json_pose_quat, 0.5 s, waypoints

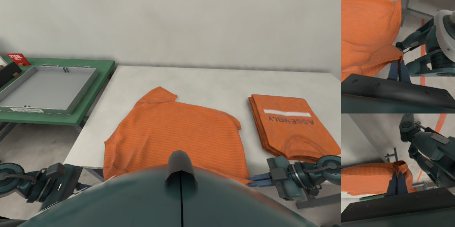R 249 -265 865, 3 64 -76, -100 5 0, 3. L 176 212 919, 3 -75 -66, -100 -3 0, 5. Base. Head 3 50. Camera 104 4 1382, 64 3 -76, 5 -100 0
{"right": {"position": [0.249, -0.265, 0.865], "rotation": [0.248, -0.649, 0.679, 0.237], "gripper": 0.003}, "left": {"position": [0.176, 0.212, 0.919], "rotation": [0.284, 0.655, -0.635, 0.296], "gripper": 0.005}, "base": [0.000, 0.000, 0.000], "head": [0.053, 0.871]}

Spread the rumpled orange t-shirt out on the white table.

{"right": {"position": [0.251, -0.265, 0.865], "rotation": [0.247, -0.649, 0.679, 0.238], "gripper": 0.000}, "left": {"position": [0.177, 0.212, 0.919], "rotation": [0.285, 0.654, -0.635, 0.295], "gripper": 0.000}, "base": [-0.033, 0.000, 0.000], "head": [0.053, 0.869]}
